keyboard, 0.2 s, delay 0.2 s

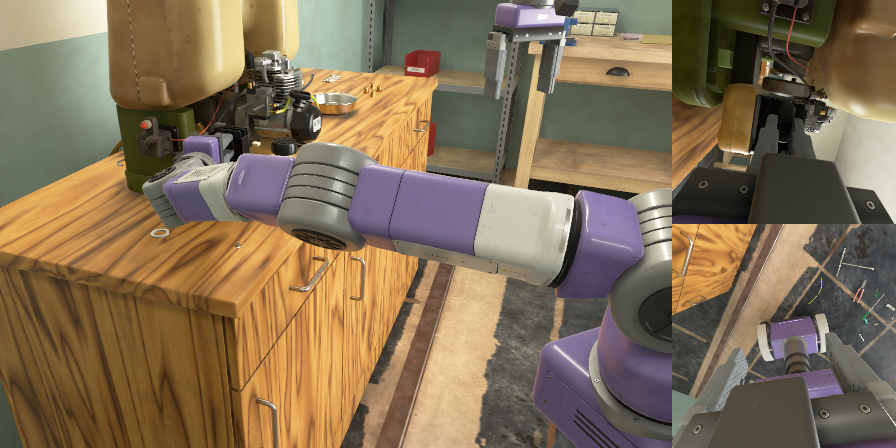R 291 201 895, 0 100 0, 92 0 39, 94. L -194 321 948, 13 0 99, 0 -100 0, 17. Camera 1315, 0 44 90, 100 -1 0

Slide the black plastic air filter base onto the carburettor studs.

L> d1 r4 w2 x17
